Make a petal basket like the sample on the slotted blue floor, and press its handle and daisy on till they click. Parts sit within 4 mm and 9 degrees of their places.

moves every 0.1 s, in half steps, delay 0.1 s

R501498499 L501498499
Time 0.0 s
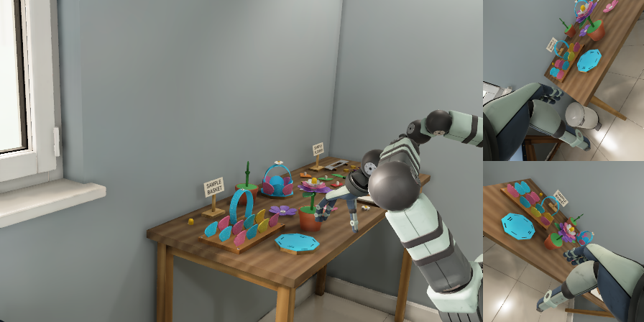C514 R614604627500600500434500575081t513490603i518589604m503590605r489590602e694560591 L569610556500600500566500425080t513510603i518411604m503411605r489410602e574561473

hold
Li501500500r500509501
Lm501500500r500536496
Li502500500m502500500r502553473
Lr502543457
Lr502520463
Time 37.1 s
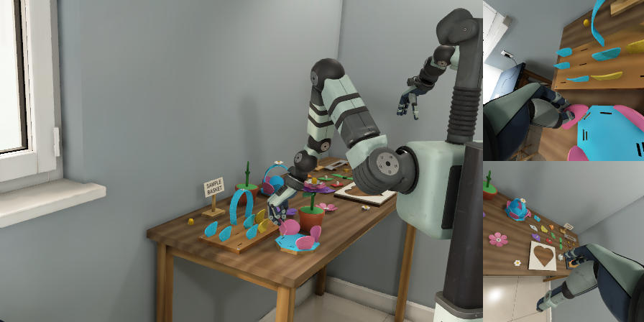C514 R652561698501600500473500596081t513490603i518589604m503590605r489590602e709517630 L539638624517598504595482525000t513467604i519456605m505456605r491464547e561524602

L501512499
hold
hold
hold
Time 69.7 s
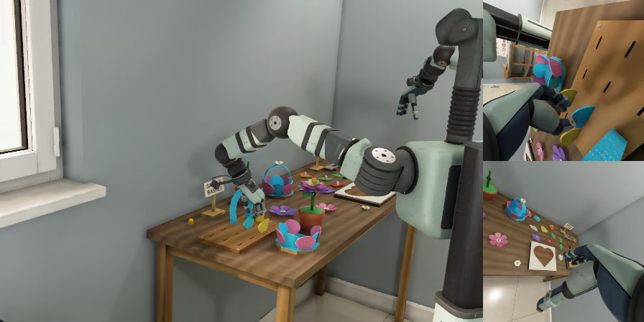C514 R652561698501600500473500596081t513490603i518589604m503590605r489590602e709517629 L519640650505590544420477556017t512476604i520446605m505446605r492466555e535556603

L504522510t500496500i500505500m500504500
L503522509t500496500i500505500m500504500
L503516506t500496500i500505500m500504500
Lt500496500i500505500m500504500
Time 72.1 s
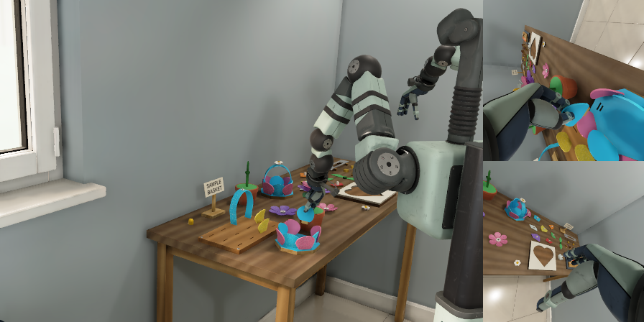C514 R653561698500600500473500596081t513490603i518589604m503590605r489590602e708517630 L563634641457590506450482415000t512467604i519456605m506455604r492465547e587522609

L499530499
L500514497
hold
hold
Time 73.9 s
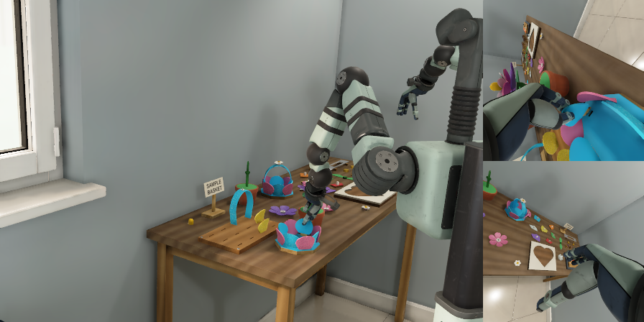C514 R652561698500600500473500596081t513490603i518589604m503590605r489590602e709517630 L562643641460591506455486412000t512467604i519456605m506455604r492464546e582528614

L500512497
L500510497
L499506499
hold
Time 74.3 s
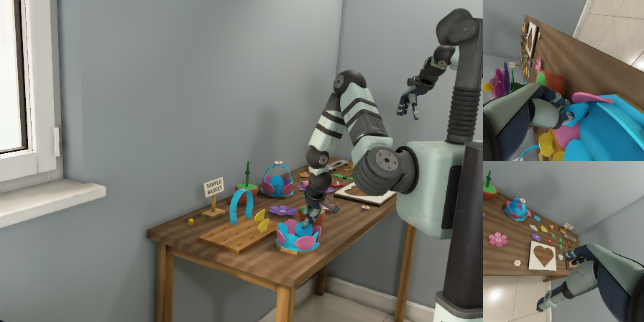C514 R652561698500600500473500596081t513490603i518589604m503590605r489590602e709517630 L562646641460591506455486412000t512467604i519456605m506455604r492464546e581530616

L500500497
hold
hold
Lt501492498i499504499m499503499
Lt500499500i500501500m500501500
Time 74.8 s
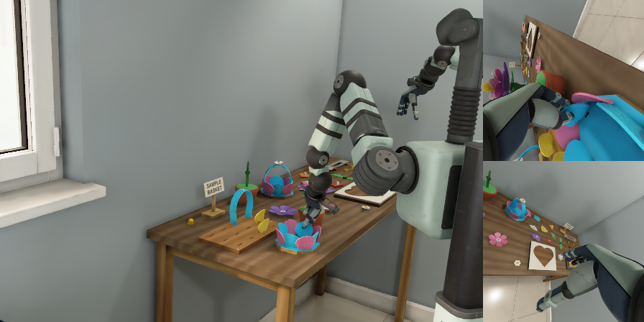C514 R652561698500600500473500596081t513490603i518589604m503590605r489590602e709517630 L562646641460591506455486412000t512467604i519456605m506455604r492464546e581530616

L500498497t500501500i500499500m500499500
hold
L499500499t500500499i500499499m500499499
L500498500t500501500i500499500m500499500
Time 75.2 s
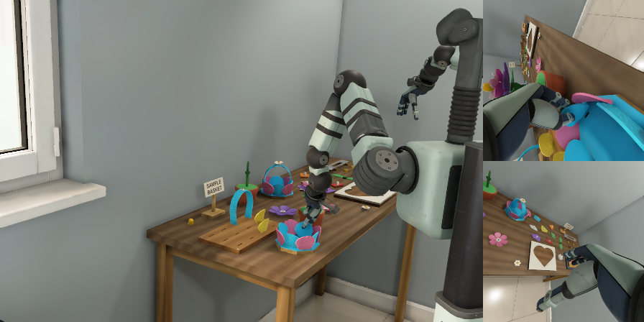C514 R652561698500600500473500596081t513490603i518589604m503590605r489590602e709517630 L562646641460591506455486412002t512469604i520455605m506454604r492464546e581530616

L504490499t500504500i500495500m500496500
L510478496t501508500i500490500m500492500r500501504
L517458495t501511500i500488500m500489501r500502505
L521440493t501512500i500488500m500488501r500502506e533448454
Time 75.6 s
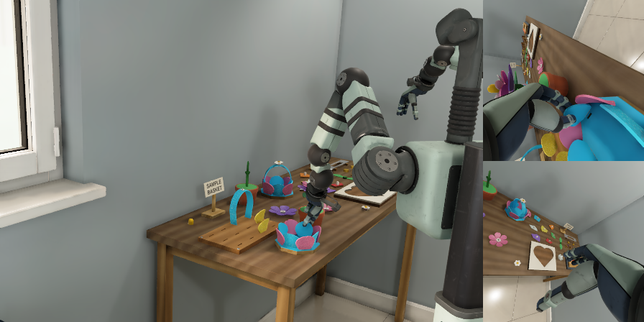C514 R652561698500600500473500596081t513490603i518589604m503590605r489590602e709517630 L563643641460591506455486412013t512474604i520448605m506448604r492465548e583528615

L514420492t500512500i500488500m500488500r500501505e524432430
L500412492500496497500t500512500i500489500m500489500r500500504e523432417
L470416492500484494500t500509500i500491500m500491500
L439434497499468490500t500505500
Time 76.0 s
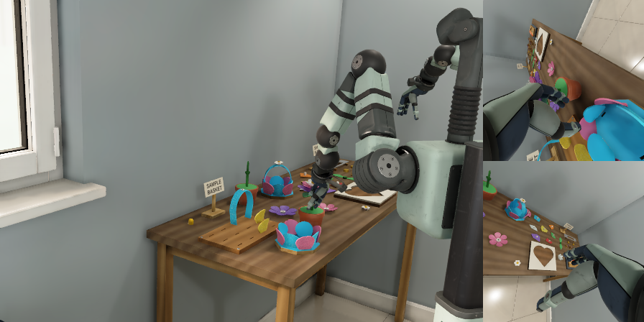C514 R652561698500600500473500596081t513490603i518589604m503590605r489590602e709517630 L565626640460592505457486411042t513489604i520433605m506433605r492466555e589515601

L408460522500444483500
L387486547503422477500
L380498566508412476500
L383500574512410478500
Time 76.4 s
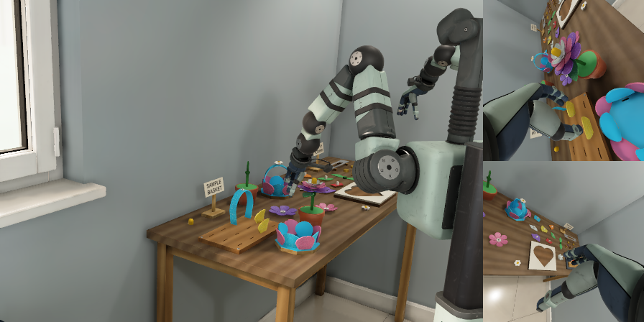C514 R652561698500600500473500596081t513490603i518589604m503590605r489590602e708517630 L545619645474596491498490400049t513492604i520430605m506430605r492466555e586513596

L384498576516408479500
L388498571519408482500
L397498566520416486500
L413498559519428490500
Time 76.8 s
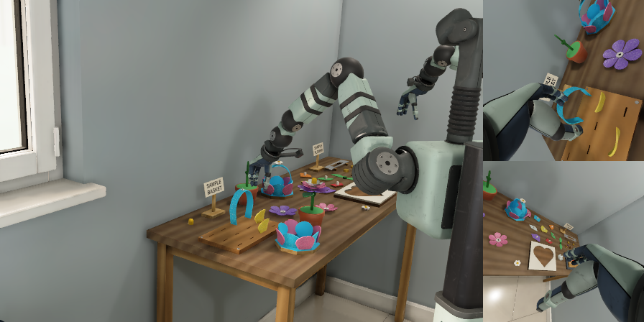C514 R652561698500600500473500596081t513490603i518589604m503590605r489590602e709517630 L521619661495600492560496420049t513492604i520430605m506430605r492466555e576521606

L441500540514450495500
L470500521510472499500
L490498507
L500496500501498501500
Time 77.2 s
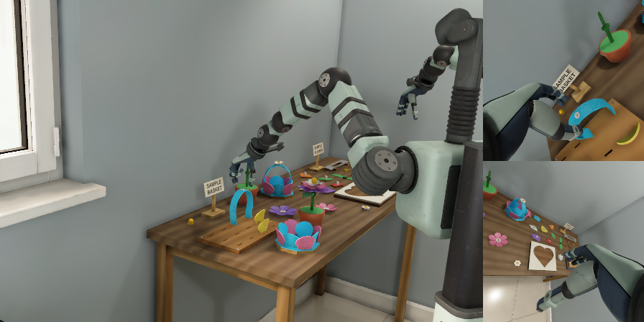C514 R652561698501600500473500596081t513490603i518589604m503590605r489590602e709517630 L510619669500600500582500442049t513492604i520430605m506430605r492466555e570528611

L503498497500500500500
hold
Lt500497500i500502500m499502500
L500504497t500494500i500505500m499505500
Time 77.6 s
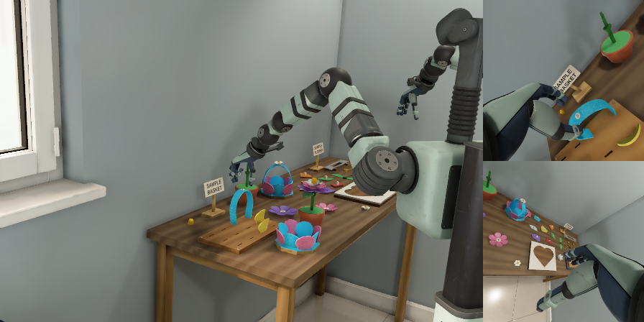C514 R652561698500600500473500596081t513490603i518589604m503590605r489590602e709517630 L510619669500600500582500443048t513491604i520430605m506430605r492466555e570529611

L500508497497500500500m500505500
L500518497t500495500i500505500m500505500
L501528499t500496500i500505500m500505500
L501528499t500496500i500505500m500505500
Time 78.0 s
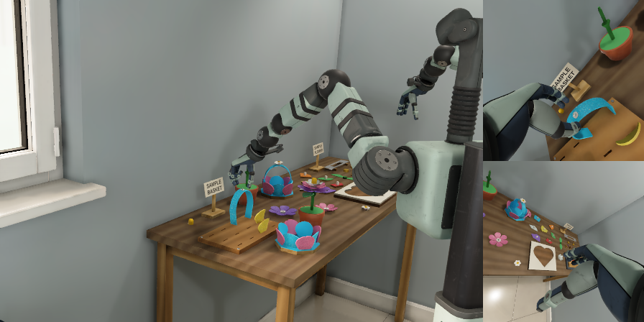C514 R652561698500600500473500596081t513490603i518589604m503590605r489590602e709517630 L510622669500600499582499443037t513486604i520436605m505436605r492466555e569530612

L500520497t500496500i500505500m500505500
L500508497t500496500i500505500m500505500
L501502496t500496500i500505500m500505500
Lt500496500i500505500m500505500
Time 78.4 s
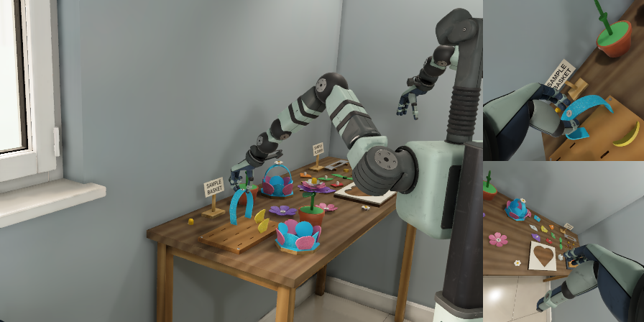C514 R652561698501600500473500596081t513490603i518589604m503590605r489590602e709517630 L510626669500600499582499443026t513481604i520442605m505442605r492466555e568532614

Lt500496500i500505500m500505500
Lt500501500i500506500m500505500
L501496499t500497499i500502499m500501499
L501488499t501490497i500503498m500502498r500500499
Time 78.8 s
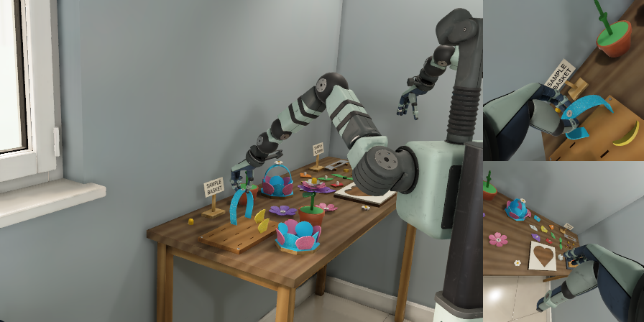C514 R652561698500600500473500596081t513490603i518589604m503590605r489590602e709517630 L510626669500600499582499443021t513481605i520447606m505447606r492466555e568532614

L501476499t501483496i499504498m500504498r500500497
L500448497i499506498m500505498
L501426496m500506498
L507428493500508500500t501487497i499507498r500500498
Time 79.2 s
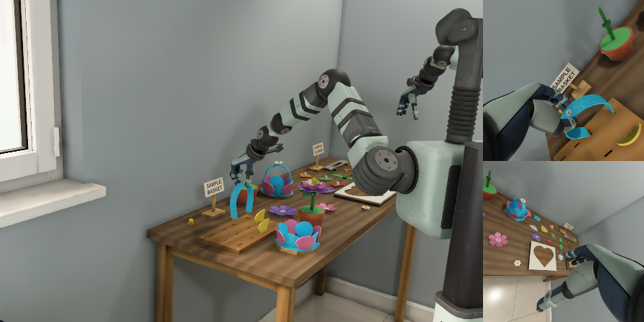C514 R652561698501600500473500596081t513490603i518589604m503590605r489590602e709517630 L510618669500600499582499443019t513478604i520446605m505446605r492466553e569529612

L514448489500520500500r500500498
L525472476500546500500r500500498
L536490465501572499500
L546500456501592499500r500500498
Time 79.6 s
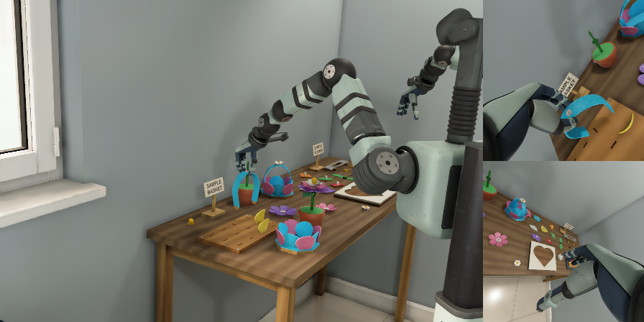C514 R652561698500600500473500596081t513490603i518589604m503590605r489590602e709517630 L515609665500600499560499420019t513478604i520446605m506446605r492466550e569520602

L550500451501600499500
L553500449501604499500
L555500450501606499500r500499498
L553500452501606499500
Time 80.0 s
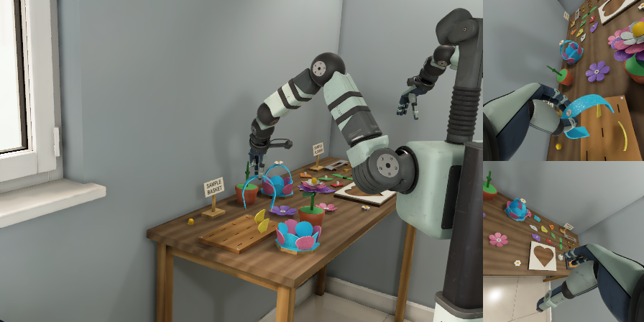C514 R652561697500600500473500596081t513490603i518589604m503590605r489590602e709517630 L525609656500600500499500400019t513478604i520446605m506446605r492466549e561518593

L553500452500606500500
L553500449499606499500
L553500449499606499500m499507497r500499500
L553500449499606499500
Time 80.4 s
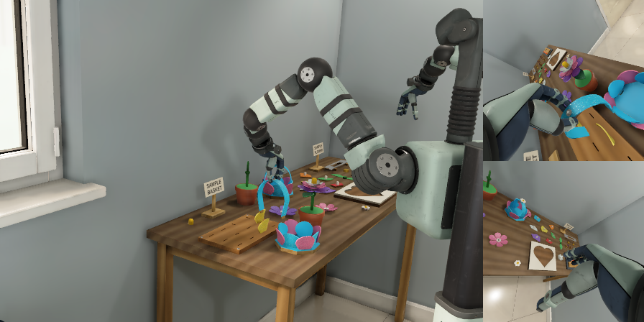C514 R652561698501600500473500596081t513490603i518589604m503590605r489590602e709517630 L536609646500600500430500429019t513478604i520446605m506446605r492465547e552522590

L555500450499606499500
L555500450499604499500
L555500450499602501500e528506537
L552500453499596501500e542496535
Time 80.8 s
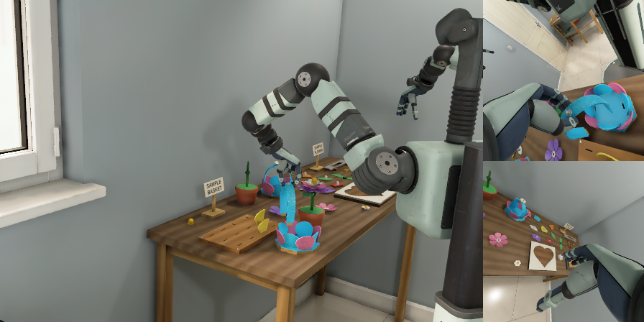C514 R652561698501600500473500596081t513490603i518589604m503590605r489590602e709517630 L547609636501600500400501497019t513478604i520446605m505446605r492464547e552525596

L545498460499584499500e547494532
L529498472499556499500e538496525
L516500485500530500500e524500516
L506500492500512500500
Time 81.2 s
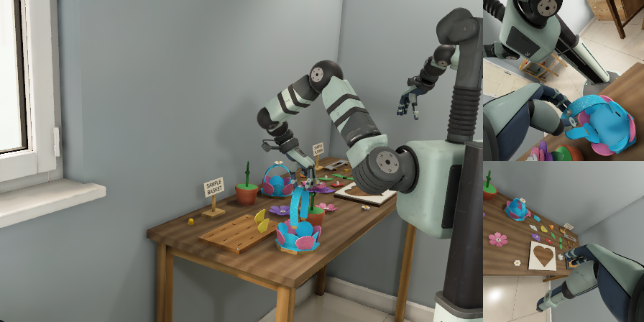C514 R652561698500600500473500596081t513490603i518589604m503590605r489590602e709517630 L554609629500600499412501547019t513478604i520446605m505446605r492464547e561524602

hold
hold
hold
hold
hold
